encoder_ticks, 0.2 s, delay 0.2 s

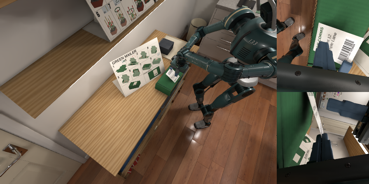R joints 29 38 -54 100 -18 0 126, 538 -42 967, 68 74 -3, -32 33 89, 0. L joints 100 11 -112 75 106 -73 -72, 513 26 971, 0 -1 -100, 75 -67 0, 0. Torso joints 440. Base. Camera 875 707 1863, -6 -53 -85, -99 11 0
2379,2477,1431,3182,1840,2049,3481,0,3187,2172,769,2907,3252,1220,1233,0,440,0,0,2048

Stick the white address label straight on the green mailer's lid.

2391,2484,1409,3158,1865,2045,3496,0,3157,2157,743,2897,3238,1259,1239,0,439,0,0,2048
